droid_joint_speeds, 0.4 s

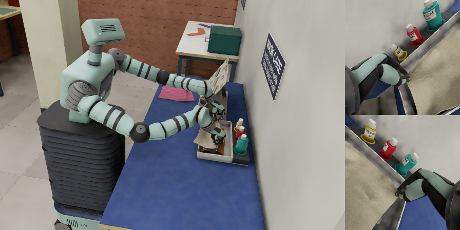R joints 76 29 -40 61 61 -79 62, 725 -117 73, 3 10 -99, 100 0 3, 0, tips 13 32 104, 15 43 103, 6 38 53. L joints 76 27 -38 60 59 -80 62, 725 108 72, 3 -10 -99, -100 0 -3, 0, tips 14 -31 104, 16 -44 104, 6 -38 53. Torso joints 183. Base. Camera 606 -1235 911, -9 84 -53, 99 15 7

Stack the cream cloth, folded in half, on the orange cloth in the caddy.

[0.04, -0.20, -0.10, -0.55, -0.41, 0.75, -0.29, 1.00, 0.000, 0.000, 0.000, 0.000, 0.000, 0.000, 0.000, 0.000, 0.000, 0.07, -0.19, -0.11, -0.60, -0.38, 0.78, -0.35, 1.00, 0.000, 0.000, 0.000, 0.000, 0.000, 0.000, 0.000, 0.000, 0.000, 0.000, 0.000, 0.000, 0.000]
